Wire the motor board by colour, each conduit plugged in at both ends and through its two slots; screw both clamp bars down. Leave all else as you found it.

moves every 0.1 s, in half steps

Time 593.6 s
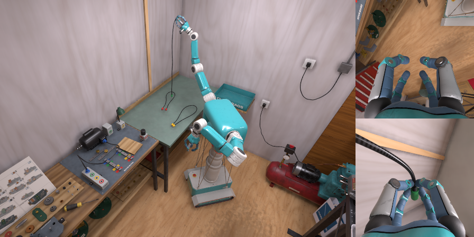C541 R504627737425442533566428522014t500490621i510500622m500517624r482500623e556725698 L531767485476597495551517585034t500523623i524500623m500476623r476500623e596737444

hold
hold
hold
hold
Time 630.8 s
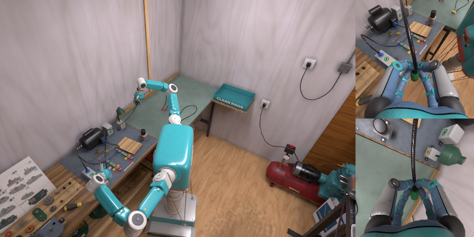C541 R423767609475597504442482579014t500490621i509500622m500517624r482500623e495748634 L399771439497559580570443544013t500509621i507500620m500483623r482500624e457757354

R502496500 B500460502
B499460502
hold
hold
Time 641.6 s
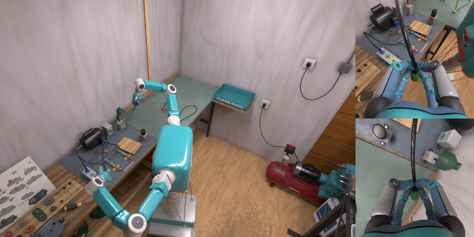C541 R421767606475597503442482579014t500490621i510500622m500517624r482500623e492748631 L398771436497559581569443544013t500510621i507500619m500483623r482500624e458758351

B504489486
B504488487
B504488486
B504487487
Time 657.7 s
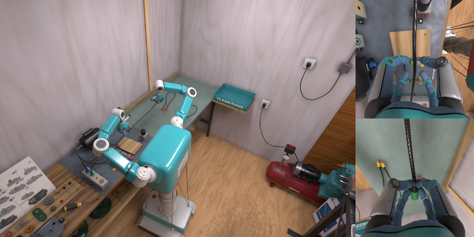C541 R466772625491595529486470594014t500490621i510500622m500517624r482500623e537749624 L407787542510598514596487523034t500524623i524500623m500476624r476500623e389746464

hold
hold
L501498497511500495500t500492500i491500500m500509500r509500500
L501498497517500490500t500488500i488500500m500512500r512500500
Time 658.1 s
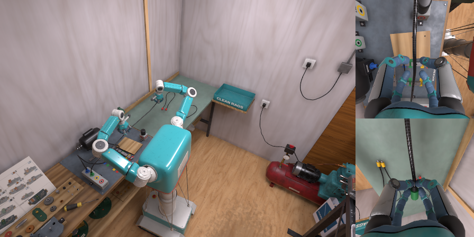C541 R467772625491595529486470594014t500490621i510500622m500517624r482500623e537749624 L407787542511598518596485523032t500523623i523500623m500477624r477500623e387747462

L499498498514500492500t500492500i492500500m500508499r508500500
L500498500507500497500t500495498i493500497m500508497r508500497
Lt500497500i496500500m500504500r504500500
Lt500497499i495500498m500505498r505500498
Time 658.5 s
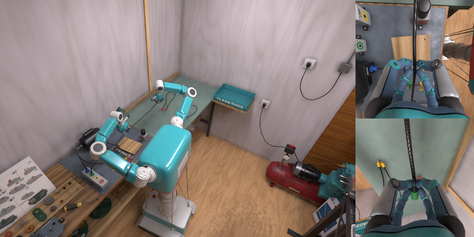C541 R466772625491595529486470594014t500490621i510500622m500517624r482500623e537749624 L407787542515596524596480521014t500514623i514500622m500487623r486500623e385749459

Lt500493497i491500496m500509496r509500496
L502498499t500489494i484500491m500516491r516500491
Li485500492
hold
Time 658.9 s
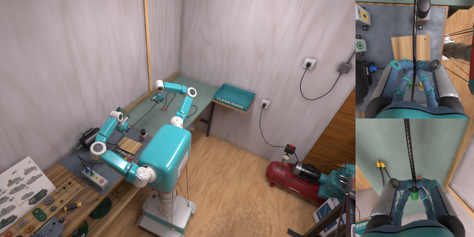C541 R466772625491595529486470594014t500490621i510500622m500517624r482500623e537749624 L407787541515596524596480521010t500512622i512500622m500489622r488500622e385749459

hold
R493504490499500498500 L494506492497514499500
R483512481498500496500 L488518483496532500500
R471520474498500495500 L479534478490550498500
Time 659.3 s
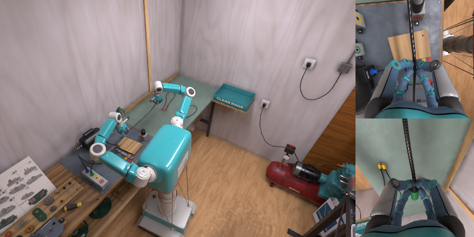C541 R464774622493596528485471595014t500490621i510500622m500517624r482500623e534748625 L405790539519596519598480506009t500512622i512500622m500489622r489500622e384751458

R464528468495500494500 L473546475483564497500
R456536465493500490500 L469558470477568497500
R451542463495500489500 L465566465476564500500
R446542458495500489500e420502512 L462570460478548501500
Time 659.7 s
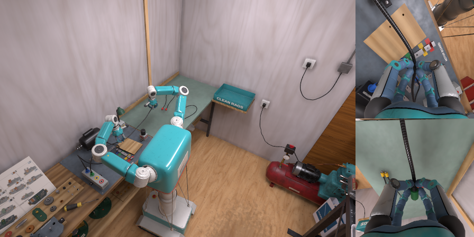C541 R453783614500597524483476596014t500490621i510500622m500517624r482500623e520749629 L398804532523597492590476464010t500512622i512500622m500489622r489500622e384760463

R447540454493500490500 L463570455479530503500
R445536450494500492500 L461568452482522504500
R445534450494500492500 L460564450485518505500
R444530448497500493500 L459554448484516503500e490514483
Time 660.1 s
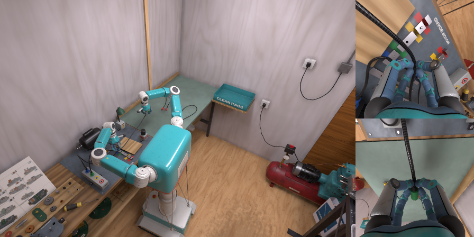C541 R441792603507598520482482597014t500490621i510500622m500517624r482500623e501751630 L389820521518595476584472453009t500512622i512500622m500489622r489500622e382767462

R448526447497500493500e421498485 L459540446486514502500e492496482
R456526450495498494500e432492480 L462522445490510502500e489490470
R464532455494498492500e439500481 L466510443497506503500
R471544458492500488500 L469504444
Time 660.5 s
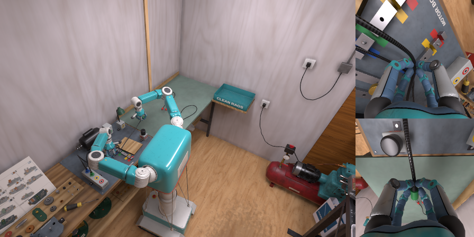C541 R431799592514598517480486597014t500490621i510500622m500517624r482500623e484751626 L380825508515594469581470449009t500512622i511500622m500489622r489500622e379766455

R472554462491500484500 L468500448
R476562465490500483500 L472498451504490505500
R477566469490500483500 L473500453512478508500
R480568470490498483500 L475508459518466512500
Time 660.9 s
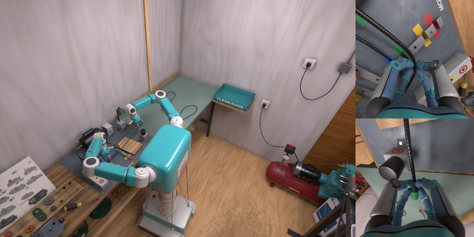C541 R426812586525596510479495598014t500490621i509500622m500517624r482500623e472758622 L374825499514596475586475455009t500512622i511500622m500489622r489500622e376766441

R482566475490498483500 L478516466523456516500
R487560482491500484500 L482520473522452521500
R491548484492500488500 L485518481521454522500e499512439
R492534488494500492500 L488514488516464517500
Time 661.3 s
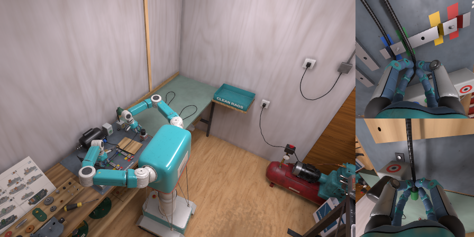C541 R423827581538593504478505597014t500490621i509500622m500517624r482500623e463767619 L369830493504600496599495487009t500512622i511500622m500489622r489500622e375767425

R494520492498500495500 L488510492509476511500
R498508496 L492504497505488506500
R501502497 L497500497502494504500
R502498499500500500500
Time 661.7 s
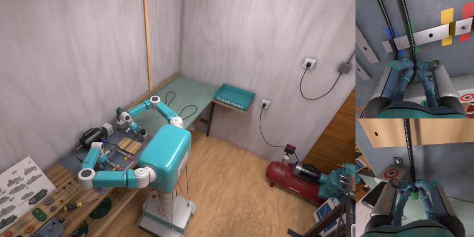C541 R422829580539592503478506597014t500490621i509500622m500517624r482500623e461770618 L367832493500600500600500496009t500512622i511500622m500489622r489500622e375768422

hold
hold
hold
hold
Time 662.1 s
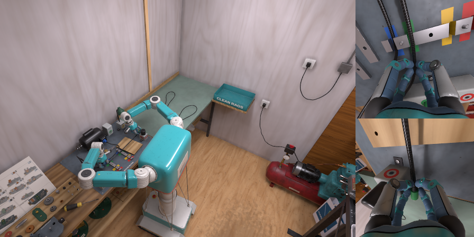C541 R422829580540592503478506597014t500490621i509500622m500517624r482500623e461770618 L367832493500600500600500496009t500512622i511500622m500489622r489500622e376768422

hold
hold
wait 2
R503500501 L503500501
R503504503 L503504501
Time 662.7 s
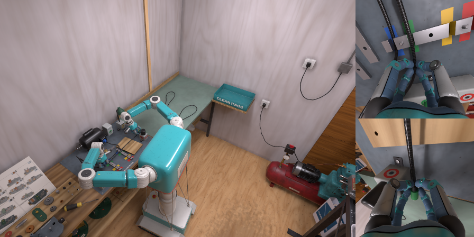C541 R422829580540592503478506597014t500490621i509500622m500517624r482500623e461770618 L367832493500600500600500496009t500512622i511500622m500489622r489500622e375768422

R505506502 L502508499
R504506500 L500508500
R503508501 L500508500
R503508501 L502510499
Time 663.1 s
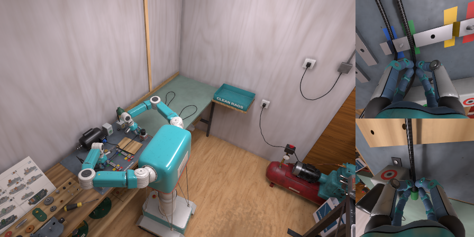C541 R423831580539592503478506597014t500490621i509500622m500517624r482500623e462771618 L367834493500600500600500496009t500512622i511500622m500489622r489500622e375770422

R502508499 L501508497
R502506499 L501506497
R503504501 L502504499
L502502499
